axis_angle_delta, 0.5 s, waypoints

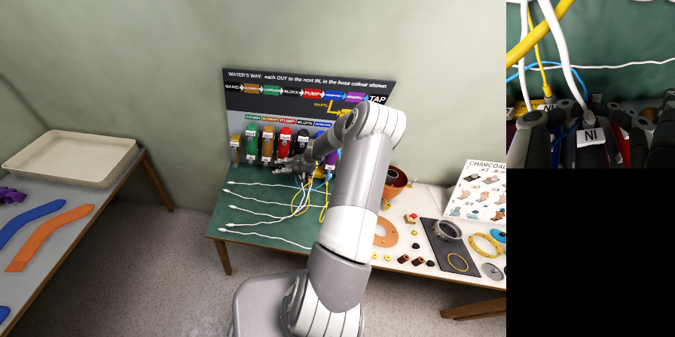R 696 -185 875, 35 6 -93, 30 94 18, 1, tips 0 -15 158, 30 122 159, 0 9 160, -30 121 161. Base. Head -8 48. Camera 19 145 1711, 66 -9 -74, -14 -99 0

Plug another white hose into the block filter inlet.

position: -0.7 0.3 -0.1; rotation: 0.33 0.34 -0.88 0.9; gripper: 0.3; thumb: 0.0 0.1 0.0; index: 0.0 0.3 -0.2; middle: 0.0 0.3 0.0; ring: 0.0 0.4 -0.4
